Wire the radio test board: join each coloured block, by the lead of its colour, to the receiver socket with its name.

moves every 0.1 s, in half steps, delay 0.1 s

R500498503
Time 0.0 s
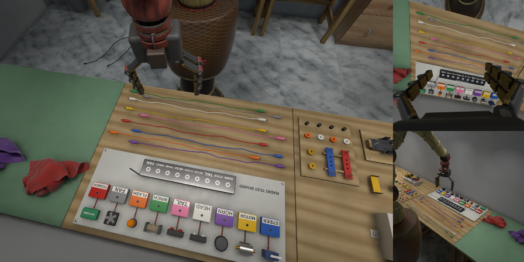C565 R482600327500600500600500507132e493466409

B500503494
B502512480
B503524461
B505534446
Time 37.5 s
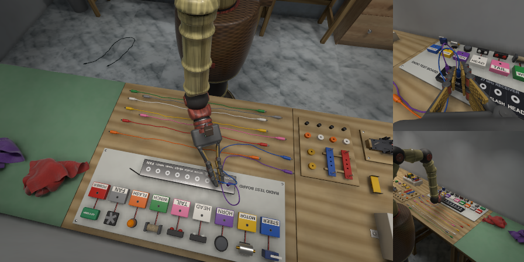C565 R516657280525542413404498472011e503526363

R498494503
R498494503500500500510
R498494503500500500507
R498496503
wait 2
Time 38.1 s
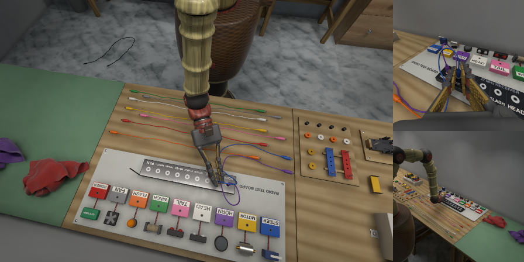C565 R516657280525542413404497472014e503526363

hold
hold
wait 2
R498490511499500497500
R495484521501500496500
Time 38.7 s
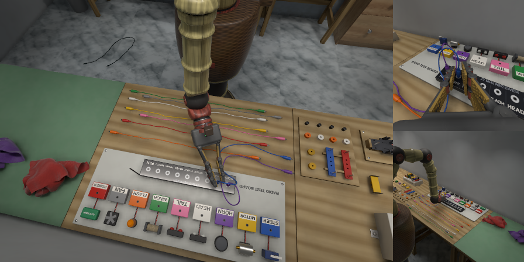C565 R516657280524542413404497472018e503526363

R488472538502500497500
R484462552504500498506
R481446567507500500500
R478436577512498504500
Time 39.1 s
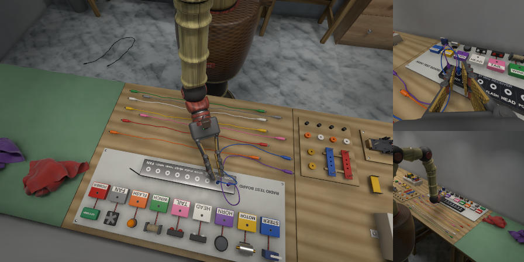C565 R514653286525543413404500472018e501520367

R469430580520492506500
R461434578526484508500
R449450570531472512500
R441466561536460515500
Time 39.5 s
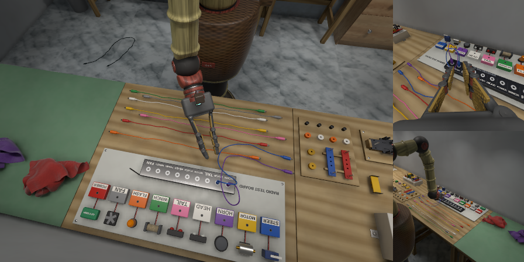C565 R509640302527554421405500467024e497501380

R434480554535454519500
R431488547532454520500
R434494547531454522500
R425498548531452526500
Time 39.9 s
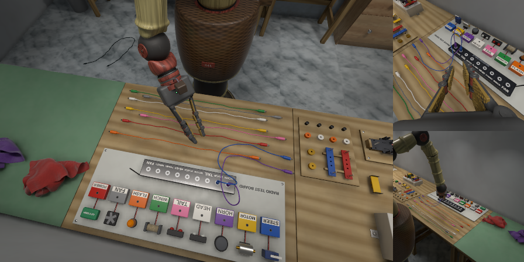C565 R497636313539573445418500442024e488488387

R416504554530452530500
R407512560526454533500
R401520563523460533500
R398526563521464534500
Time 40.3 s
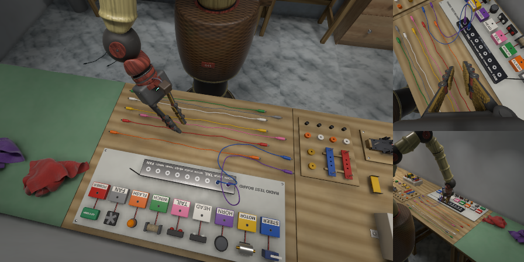C565 R481637323537589473441500420024e482484387

R395530564518468534500
R395532564516470533500
R397534565515472535500
R403536559513472531500
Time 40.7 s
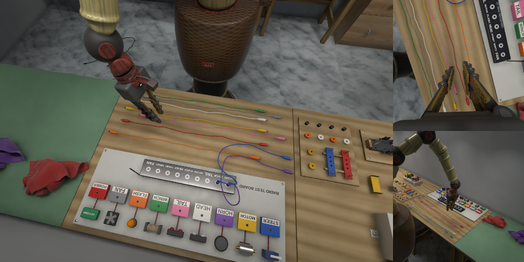C565 R461643335521597490460500408024e477485387

R411540555510476528500
R422540546507480522500
R439536538504486515500
R457528526503490509500
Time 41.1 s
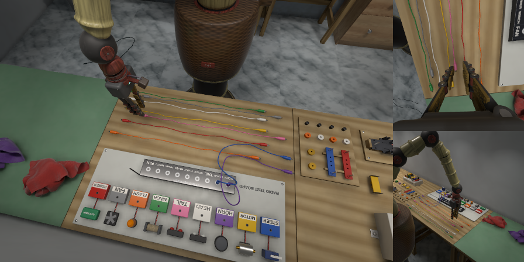C565 R443651346505600499476500403024e470489387

R473518518
R487508508499498504500
hold
hold
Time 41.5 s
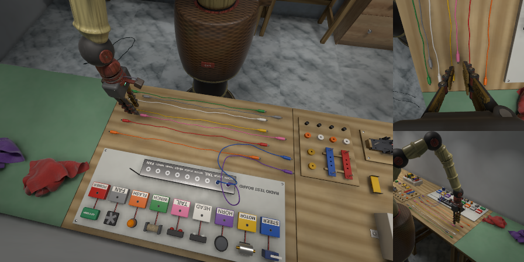C565 R436656350501600500480500402024e466493387

hold
hold
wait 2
R504498501
hold
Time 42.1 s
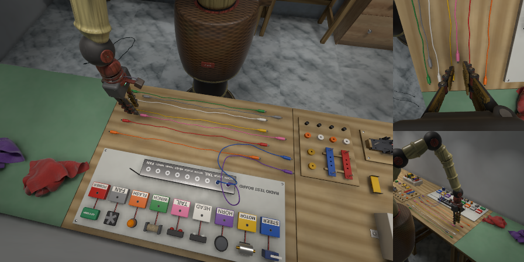C565 R436656350500600500480500402024e467493387

hold
hold
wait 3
R517508500500498500496
R534522497
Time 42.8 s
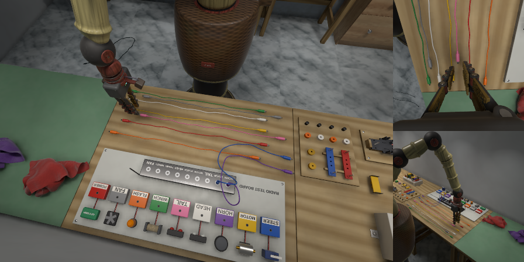C565 R436656350500600500480500402024e467493387

R548540494
R549548492
R534544497
R516532501
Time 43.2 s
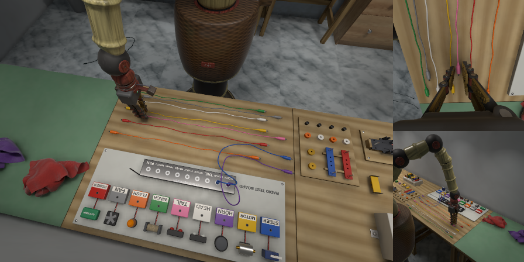C565 R445665348500600500481500402020e468497381

R503514502
hold
R502502501500500500480
hold
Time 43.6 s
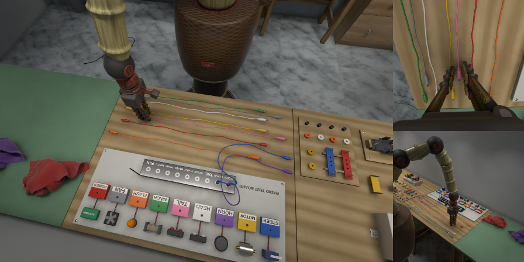C565 R446667349500600500481500402020e468500379

hold
hold
R502500504
hold
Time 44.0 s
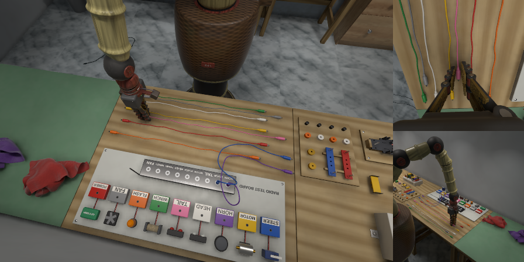C565 R446668348500600500481500402012e468501379

hold
hold
hold
hold
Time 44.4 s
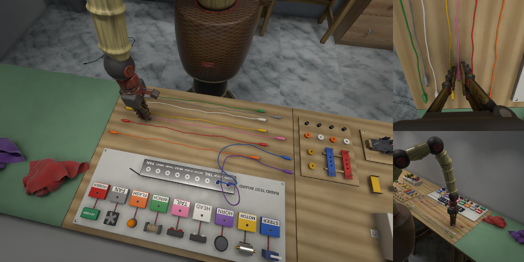C565 R446668348500600500481500402011e468500379

R504484501
R507468497
R516446484497504493500
R532434471496510485500
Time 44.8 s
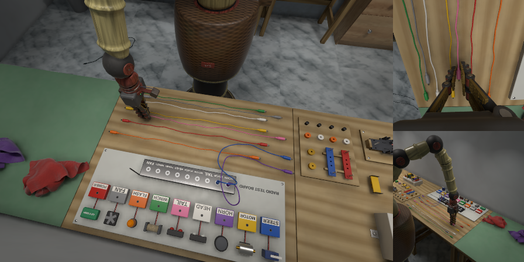C565 R446664348500600500481500402011e469499380

R551432450492520473500
R570440434490526462500
R584448417482532451500
R594456407477536445500
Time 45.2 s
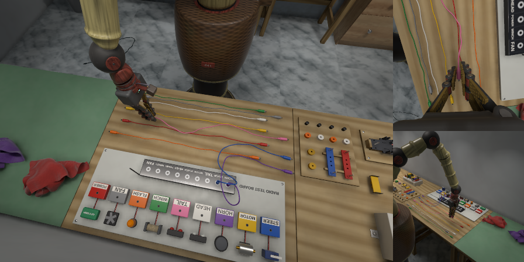C565 R457652338519598494467500406011e472492383

R596460403471540443500e485522487
R596462403469542447500e489526485
R594466402465546452500e498528479
R597474402464550458500
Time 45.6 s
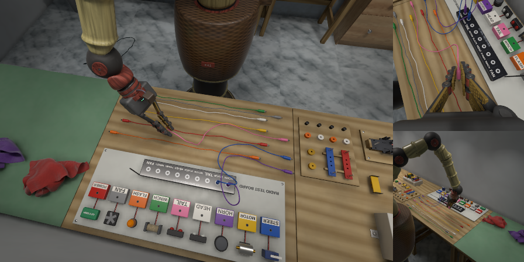C565 R476645318546583469443501418011e472494381

R594478399463554465500
R593486401463558472500
R589494403463558477500
R583502409465556481500
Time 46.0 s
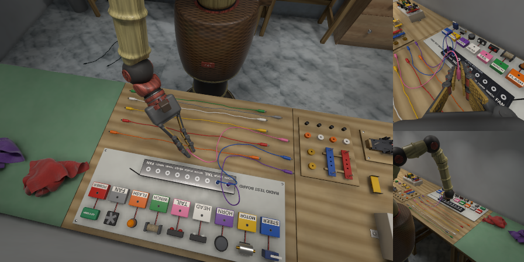C565 R494642298545561434417500444011e478500376

R567512420470546487500
R553524434478536492500
R533532452488520496500
R518536466494510498500
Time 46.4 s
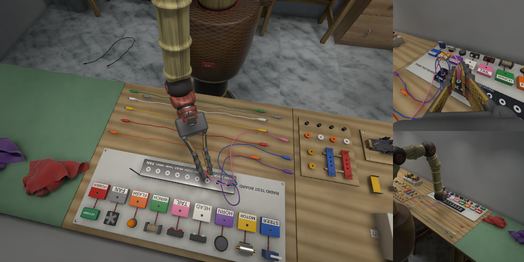C565 R507646283527544414405500470011e493512366

R506528480
R502520489
hold
R500500500
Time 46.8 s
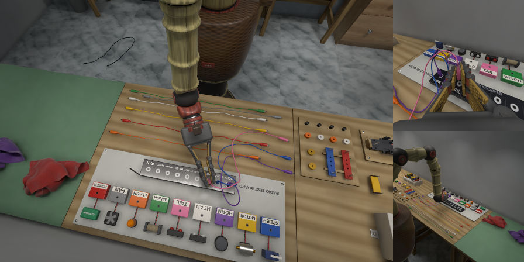C565 R509652279525542413404500472011e496520361

hold
hold
hold
hold
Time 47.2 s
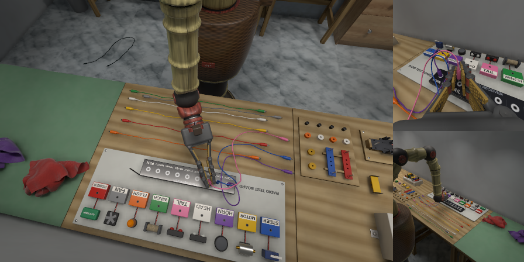C565 R509652279525542413404500472011e496520361

hold
R498496503
hold
hold
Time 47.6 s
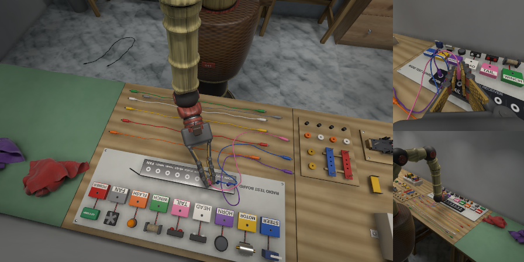C565 R509652279525543413404500472011e496520361

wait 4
R499506502
R499516502
R498520503
R498514503
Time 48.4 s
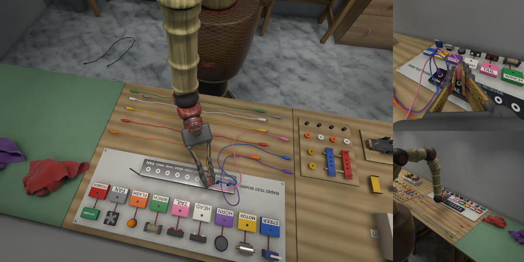C565 R509654279525543413404500472011e496522360

R498508503
R498506506
R498506511
R497506515
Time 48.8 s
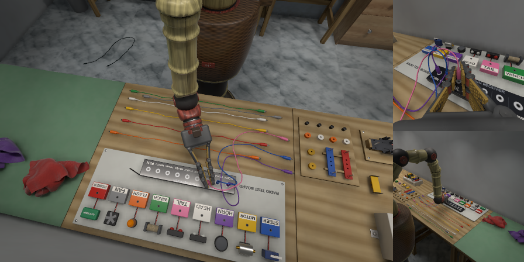C565 R508656279525542413404500472011e495524359

R497504518501500503500
R497504522
R495504525502500504500
R495506525
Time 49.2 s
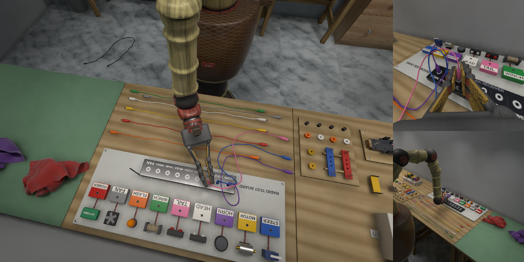C565 R508656280525541412404498472011e495525359

hold
hold
hold
hold
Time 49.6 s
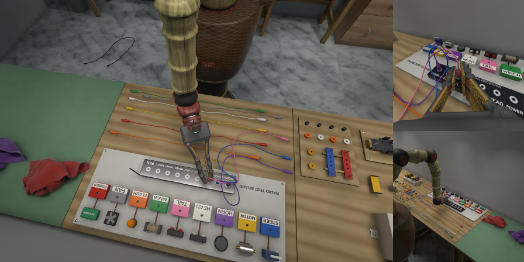C565 R507656282525541412404497472011e494524360

hold
hold
hold
R501512506
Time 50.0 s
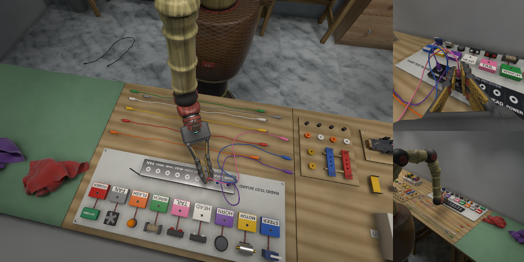C565 R507656282525541412404497472011e494524360

R501518503
R499522504
R500524507
R499522504
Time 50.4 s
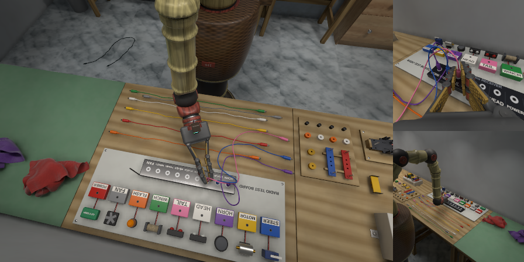C565 R507656282525540412404497472011e494526360

R501516503
hold
R500514507
hold
